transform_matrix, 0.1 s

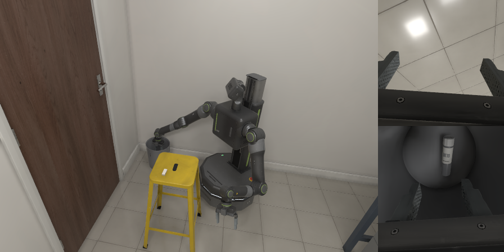R 351 -655 191, 0 0 -100, -54 84 0, 54. L 465 440 388, 19 37 -91, -36 89 29, 110. Camera 1212 1014 1660, -50 -68 -53, -82 57 4
right matrix: -0.844 -0.536 -0.003 0.351 -0.536 0.844 -0.003 -0.655 0.004 -0.001 -1.000 0.191; gripper: 0.054
left matrix: -0.915 -0.358 0.188 0.465 -0.270 0.887 0.375 0.440 -0.301 0.292 -0.908 0.388; gripper: 0.110

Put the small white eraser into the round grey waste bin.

right matrix: -0.844 -0.536 -0.003 0.351 -0.536 0.844 -0.003 -0.657 0.004 0.000 -1.000 0.192
left matrix: -0.915 -0.358 0.189 0.465 -0.270 0.888 0.373 0.440 -0.301 0.290 -0.909 0.388
